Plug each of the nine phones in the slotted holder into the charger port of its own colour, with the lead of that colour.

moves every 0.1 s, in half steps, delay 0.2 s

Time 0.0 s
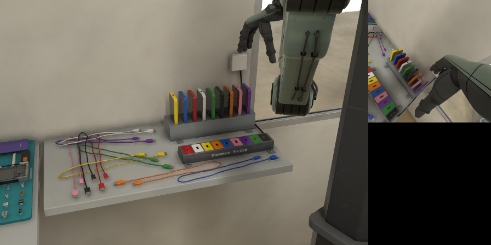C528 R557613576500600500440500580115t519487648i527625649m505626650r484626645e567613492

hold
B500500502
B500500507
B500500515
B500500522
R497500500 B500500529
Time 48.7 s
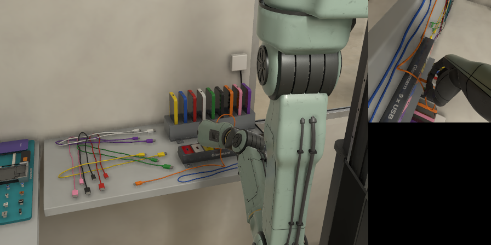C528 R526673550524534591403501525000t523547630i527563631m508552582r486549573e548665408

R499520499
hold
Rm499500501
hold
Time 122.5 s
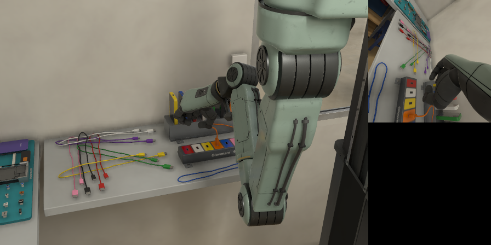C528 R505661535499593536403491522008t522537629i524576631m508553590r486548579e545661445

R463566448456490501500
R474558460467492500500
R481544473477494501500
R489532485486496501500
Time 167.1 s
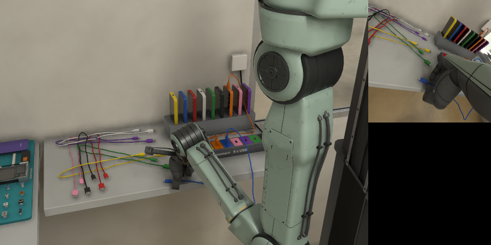C528 R492692508488599501508500600005t522539628i524574630m508553589r487548580e550666413

Rt501506497i502492497m500500496r500500496
Rt501512495i502488495
Rt502520490i503482490m500500496r500500496
Rt503524486i504479486m500500496r500500497
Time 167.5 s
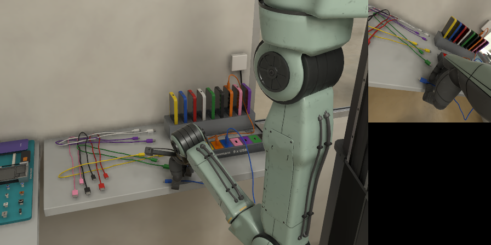C528 R492692508488599501508500600002t523541627i525571629m508553587r487549578e550666412

Rt503521488i504481488m500500496r500500497
Rt502518491i503483491m500500496r500501497
Rt502515493i503485493m500500496r500501497
Rt501513494i502488494r500501497
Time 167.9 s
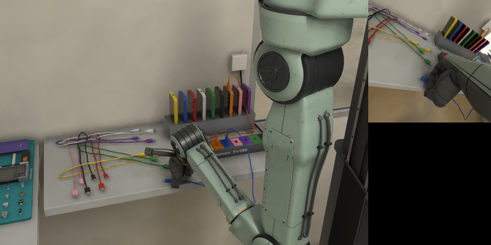C528 R492692508488599501508500600000t524549625i526564627m508553582r487548573e550666412

Rt501512494i502488494m500500497r500501497
Rt501513493m500501497r500501497
R499502501t501516491i501484491r500501498
R499500501t501519488i501482488r500502499
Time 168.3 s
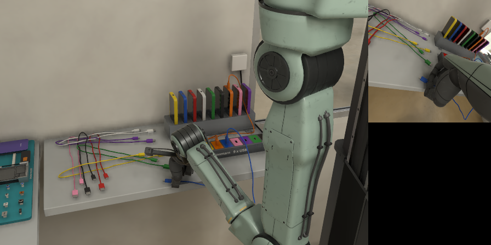C528 R492692508488599501508500600000t524549627i527564629m508553578r487550570e550666412

R500494500t502522486i502480486
R500486500t503524484i504478484
R500476500
R500470500t503521486i504480486m500501499r500500499
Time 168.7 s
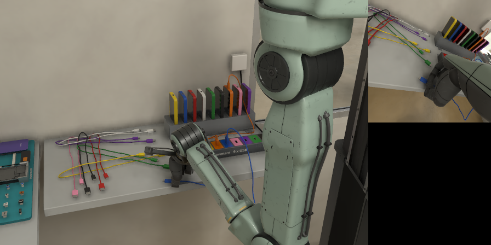C528 R492692508488599501508500600000t523549628i526563630m508554576r487552568e550666413

R500480500t502518489i503483489m500501498r500501498
R500492500t502514492i503487492
hold
Rm500500501r500499501
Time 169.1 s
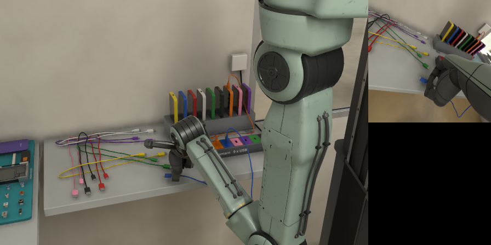C528 R492687508488599501507500600000t523549628i525563630m508554575r486552567e549666414

hold
hold
hold
R500486503501500496500
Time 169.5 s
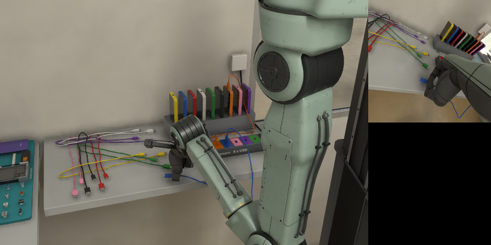C528 R492686508488599501508500600000t523549629i525563631m508555575r487552567e549666415

R499468507501498490500
R500448518502496480500
R500430533504496471500t502516490i503485490
R500414548505496464500t503519488i504482488
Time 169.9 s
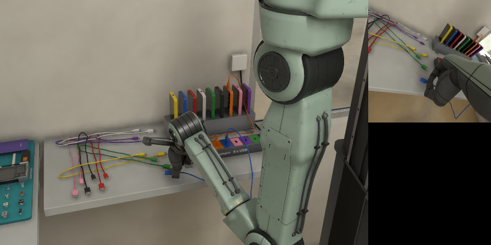C528 R492683509492600502507499600000t523549629i525563631m508555575r487552567e547666417

R501406562506494460500t504523485i505479485
R503404575506494457500i505478484
R503408583506494457500t503520487i504482487r500501499
R504414592507494456500t503521487i504481487
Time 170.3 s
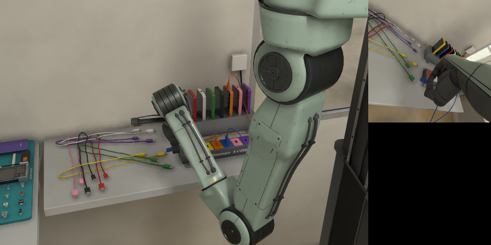C528 R494665519517598506502494600000t523549629i525563631m508555575r487552567e532663434

R504422597507492456500t504523484i505478484r499500500
R504428600507492456500t504526481i506476481r500499501
R506430604510494455500t505528479i506474479
R508436606510492455500t505530477i507473477
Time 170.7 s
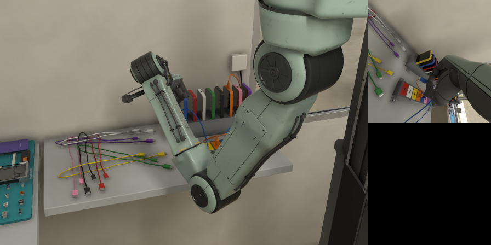C528 R496645539548587511494490599000t523549629i525563631m508555575r486552566e516653454

R506446604509492457500
R506468604509492457500
R506496599507492458500
R505528582508490464500
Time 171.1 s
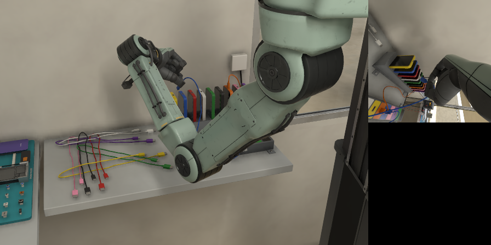C528 R499630563574565518486489598000t523549629i525563631m508555575r486551567e507642468

R505548563508492473500
R502554540506494481500
R500548521504494490500
R500536508
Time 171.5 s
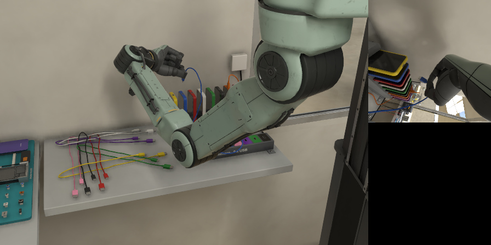C528 R501632581588542523479489597000t523550629i525563631m508555575r486552567e506637473

R501520501t505528478i507473478
Rt504525482i506476482m500500499r500501499
Rt503521485i505479485m500501498r500501498
R499502499t503518489i504483489
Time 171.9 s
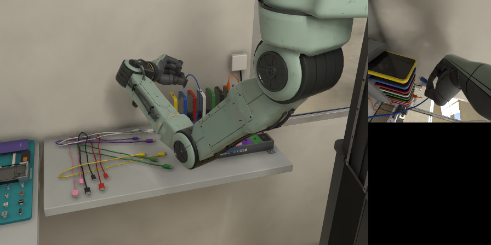C528 R501639585589537526477489597000t523550629i525563631m508555575r486552567e507638473

Rt502515491i503485491m500500499
Rm500499501r500500501
hold
Ri503485490m500499502
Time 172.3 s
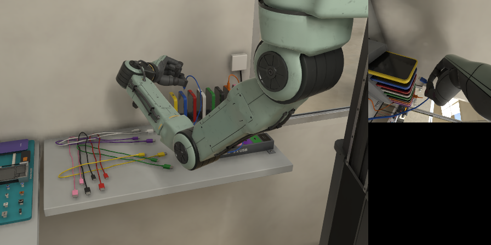C528 R501640584589538526476489596000t523549630i525563631m508555573r486552565e507638472

hold
hold
hold
R499500499498496496500r500499501
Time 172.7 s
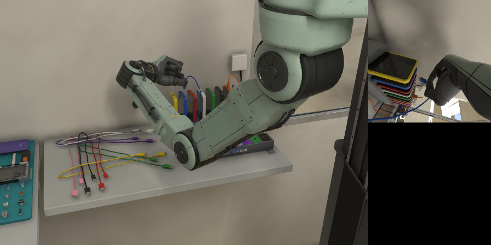C528 R501640584589538526476489596000t523549630i525563632m508554575r486552566e507638472

R496502499498492490500
R494502498495484485500
R493500496495478479500
R491502495494476476500t502517489i503484489
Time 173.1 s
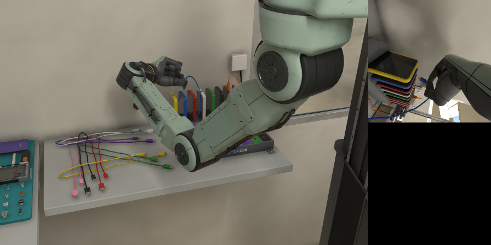C528 R500640584589535529473491596000t523549630i525563632m508554575r486552567e508639471

R490502496495476479500
R494502498495482485500t502516490i503485490
R499502499497488489500
hold
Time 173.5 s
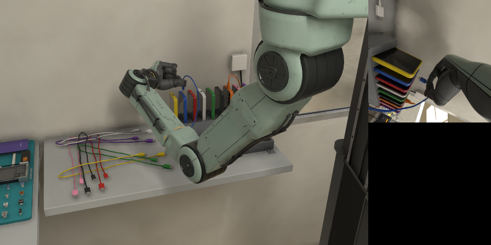C528 R498640584588522543456501590000t523549630i526563632m508554575r486551567e511645466

hold
R500498500500500500500
hold
hold
hold
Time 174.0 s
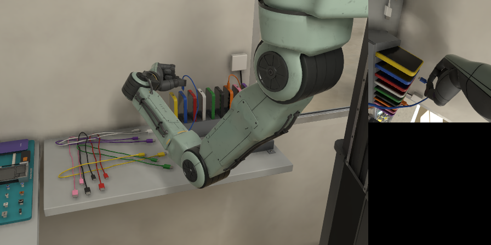C528 R498640584586518548451505587000t523549630i525563632m508554575r486551567e513646464

R500506500497500500500
R500512500494500500500
R500512500
R500510500
R500508500
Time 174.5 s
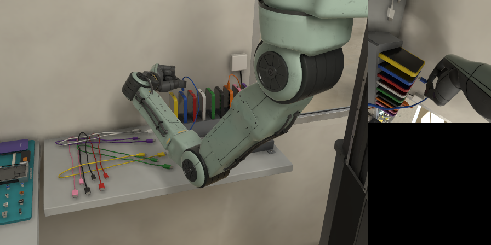C528 R498641585586520547451507587000t523549630i525563632m508554575r486551567e512646465

R500508500
R501510499t502517489i503484489
R501512499t503520487i504481487
R500512500t504523484i505479484
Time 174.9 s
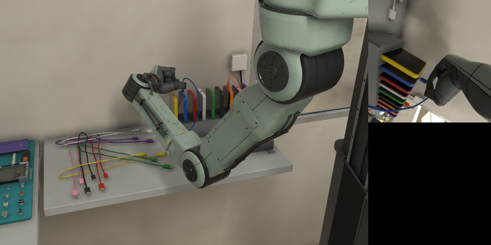C528 R498643585586520547451506587000t523549630i525563631m508554575r486551567e513646465

Rt504525482i505476481
Rt505528480i506474479
Rt505530477i507472476
hold
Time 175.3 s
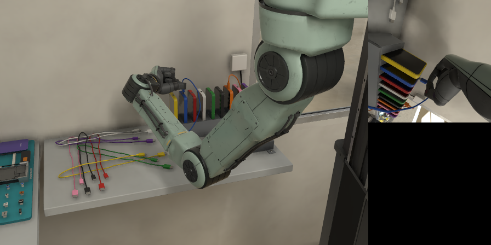C528 R498643584586520547451506587000t523549630i525563631m508554575r486551567e513646464

hold
R501512501
R501514501
hold
hold
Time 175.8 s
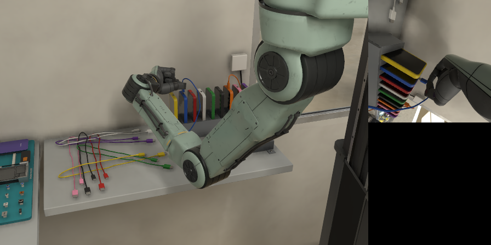C528 R498643584586520547451506587000t523550629i525563631m508554575r486551567e513646464

hold
hold
R503514500
hold
hold
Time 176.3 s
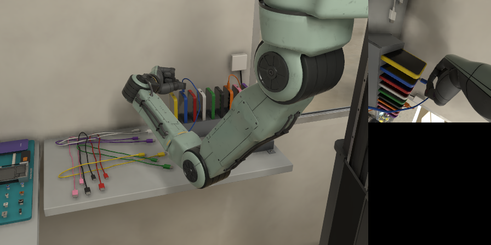C528 R498643584586520547451506587000t523550629i525563631m508554575r486551567e513646464

hold
R501514501497500500500
hold
hold
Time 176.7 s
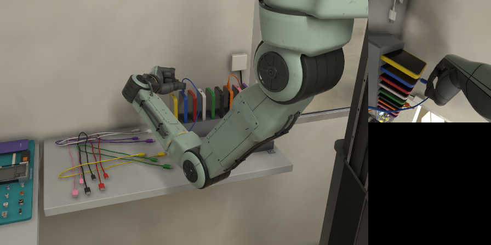C528 R498643584586520547451506587000t523550629i525563631m508554575r486551567e513646464

hold
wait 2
R501504501
R501494501500500500500
R501488501
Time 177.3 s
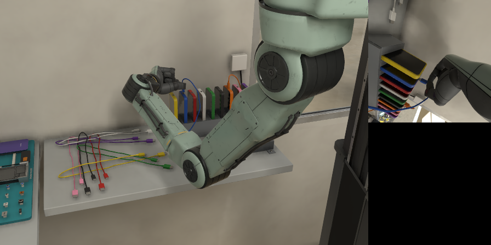C528 R497643584586520547451506587000t523550629i525563631m508554575r486551567e513646464

R503486500498500506500
R507486501492500515500t505527480i506475479r500501499
R510488504488500519500t504523484i505478483m500501498r500501498
R509492505490500518500t503520487i504481486m500501497r500501497
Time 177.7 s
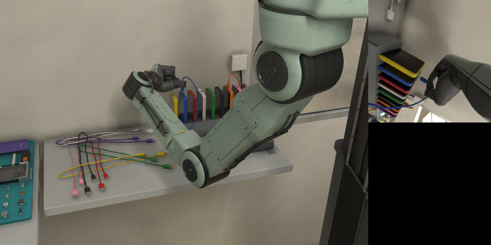C528 R498641585585522547450506587000t523550629i525563631m508554575r486551567e513646465

R504498504491500513500t502516490i503485490m500501498r500501499
R501500501t502515490m500500501
Rr500500501
Rm500499502
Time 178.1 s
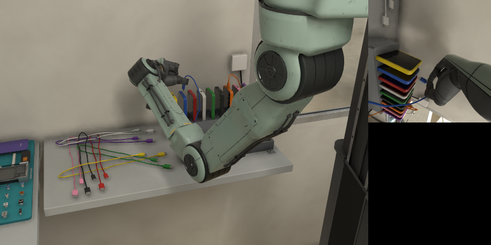C528 R499640585581537545449506586000t523549630i525563632m508555573r486552565e513644468

Rr500499501
hold
hold
hold
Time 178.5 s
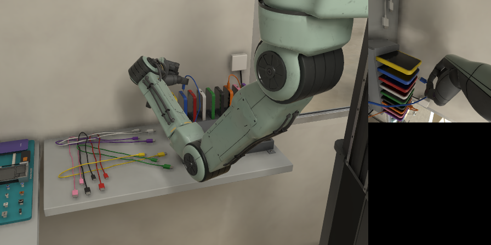C528 R499640585581537545450506586000t523549630i525563632m508554575r486552566e513644468

hold
hold
R499500499501508499500
R497500500501518496500
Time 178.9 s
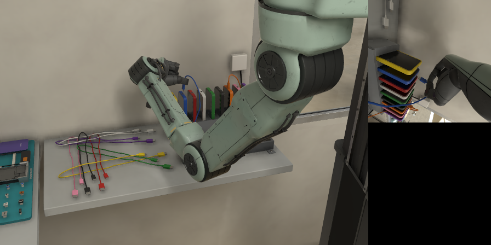C528 R499640585581537545450506586000t523549630i525563632m508554575r486552567e513644468

R496500502501526493500
R494500500501532490500t503518488i504482487m500500501
R494500500501534490500t502517489i503484489
R494500500501532490500t503521486i504480485
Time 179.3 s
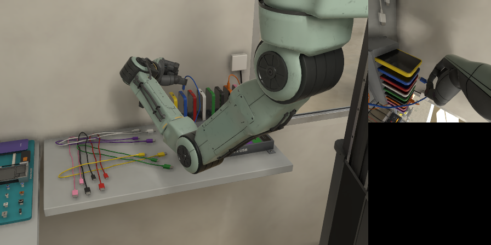C528 R499640585589533532464508593000t523549630i525563632m508554575r486552567e509640471

R496500499501528490500t504524483i505477482
R497500500501526493500t505526481i506475480
R499500501502524494500t505529478i506473477
R499500501502520494500t506530477i507472476
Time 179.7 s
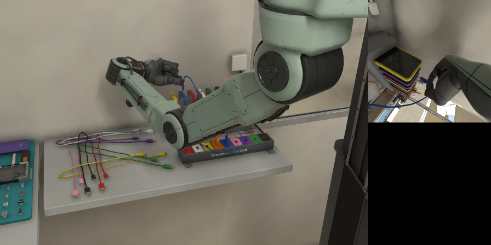C528 R499640584596526510488509599000t523549630i525563631m508554576r486552567e500628479

R499502501500516494500
R499500499500512497500
hold
R500500500t506529478i507473477
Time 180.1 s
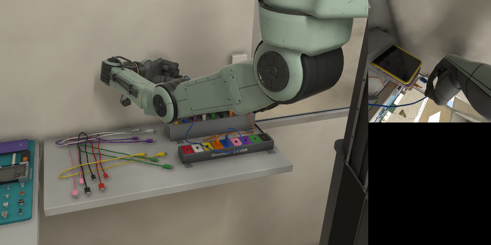C528 R498640584598521496503508600000t523550630i525563631m508554576r486552567e494613487

Rt505525482i506476481m500501498r500501499
Rt504522485i505479484m500501497r500501498
Rt503518488i504482488
Rt502515490i503485490m500500499
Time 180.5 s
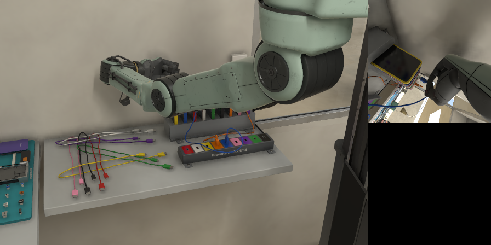C528 R498640583598521494504507600000t523550630i525563631m508555575r486552566e493610488

Rm500499501r500500501
hold
Rm500499502
Rr500500501
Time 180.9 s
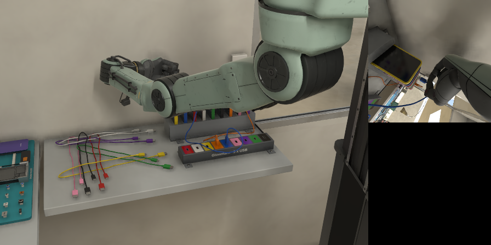C528 R498640583598521495504508600000t523549630i526563632m508554574r486552566e493610488

R500500500500494500500
R499500499500488500500
R498500496499482499500t502517489i503484488
R500500494499478499500t502515490i503485490
R501500496501474499500t502517489i503483488
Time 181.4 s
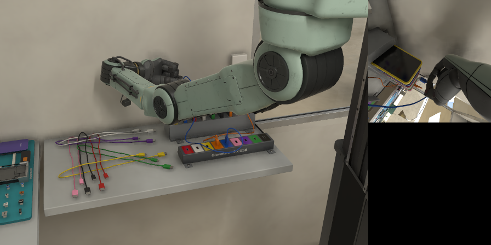C528 R498640584598522499499508600000t523549630i526563632m508554575r486552567e495616486

R501500496501470499500t502516490i503484490
R501500496500468497500t503518488i504482488
R501500496500466497500t503521486i504480485
R501500496500464500500
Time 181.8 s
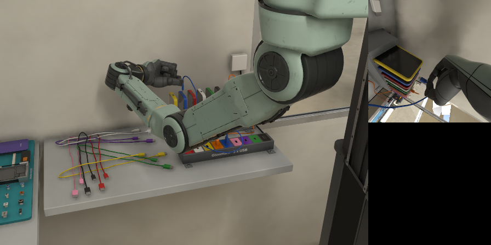C528 R498640584596521518480508598000t523549630i525563632m508554575r486552567e502632476

R503500497500464500500t502517489i503483488
R503500497501466499500t503520487i504481486
R503500497501474499500t503523484i504479483
R501500499501484499500t503519487i504482486m500501499
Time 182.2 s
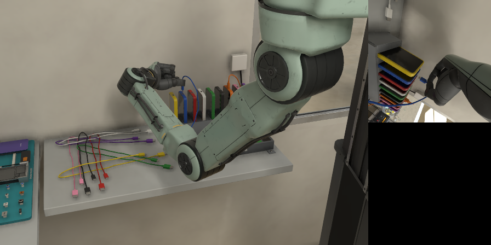C528 R498640584588521544454509588000t523549630i525563632m508554575r486552567e511644466

R500500500t502515490i503485490
R500500500500498500500
Rm500500501
hold
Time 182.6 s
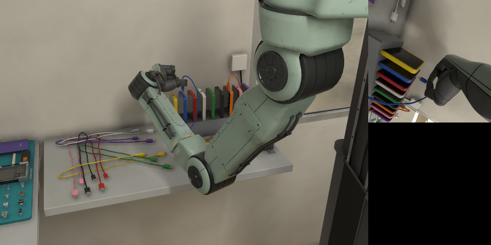C528 R498640584581520555442508581000t523549630i525563632m508555575r486552567e516649462

hold
R500500500500506500500
R499500501500514500500
R497500503500522500500
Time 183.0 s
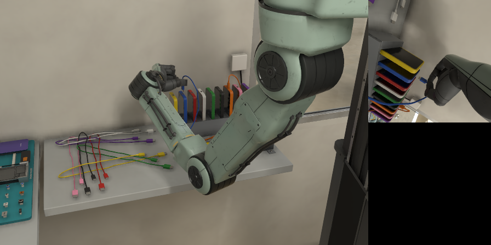C528 R498640584581520555442508581000t523549630i525563632m508555575r486552567e516649462

R497500503500530500500t503517489i504484489
R497500503500536500500
R499500501500538500500t503520487i504481486
R500498503499536501500t504523485i505479484
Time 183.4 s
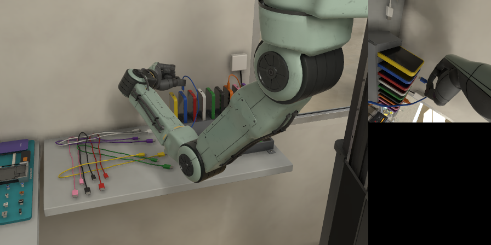C528 R498640584590520539459508591000t523549630i525563632m508555575r486552567e510644467

R500498503499534501500t505526481i506476480
R500498503500530500500t505529478i506473477
R499500504500526500500t506530477i507472476
R500500503499522501500
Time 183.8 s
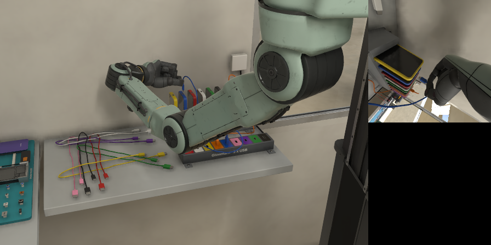C528 R498640584597520513485508599000t523549630i525563631m508555575r486552567e501630478

R501500501499518501500
R501500501499516501500
R500498500500510500500
hold
